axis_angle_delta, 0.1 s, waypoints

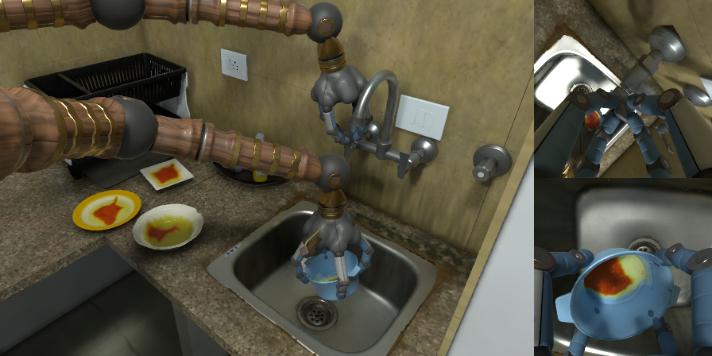R 732 -254 864, 1 -12 -99, 65 76 -8, 117, tips 0 -67 179, 66 1 179, 0 70 179, -67 0 179. L 920 -148 1139, 24 -20 -95, 97 5 24, 22, tips 0 21 179, 21 0 180, 0 -20 179, -21 0 179. Camera 125 -584 1589, 62 56 -55, 67 -74 0

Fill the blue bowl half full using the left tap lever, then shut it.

right position: 2.6 -0.1 -1.6; rotation: 0.99 0.03 -0.14 9.3; gripper: 10.1; thumb: -0.1 0.7 -0.1; index: -1.7 0.6 -0.2; middle: -0.3 -2.3 -0.4; ring: 2.3 0.6 -0.4
left position: 0.0 -0.1 0.1; rotation: 0.20 -0.92 -0.33 0.1; gripper: 1.3; thumb: 0.0 -0.5 0.0; index: 0.0 0.0 -0.1; middle: 0.0 0.6 -0.1; ring: 0.4 0.0 -0.1
